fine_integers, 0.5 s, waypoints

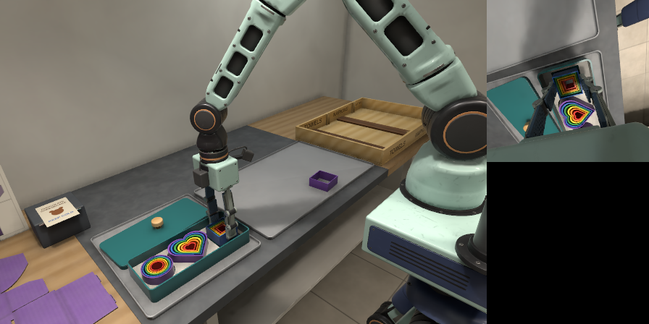R 415 248 48, -1 0 -100, -100 4 1, 55. Base. Camera -110 632 535, 67 -60 -44, -68 -73 -6
41521,24846,4771,21672,-22608,-40,5472,0,0,0

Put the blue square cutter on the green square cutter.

41577,24909,4182,21734,-22567,-38,4508,0,-1,0
